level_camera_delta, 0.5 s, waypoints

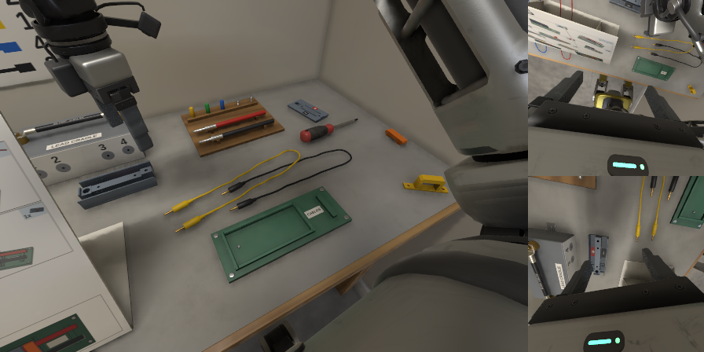R -220 215 302, 1 100 -1, 76 -1 -65, 88. L -208 -20 140, 0 100 0, 86 0 51, 110. Base. Head -30 47. Camera 374, 0 73 68, 100 0 0

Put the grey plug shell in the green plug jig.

R419598523500544501497 L500500500500500500500 E500500
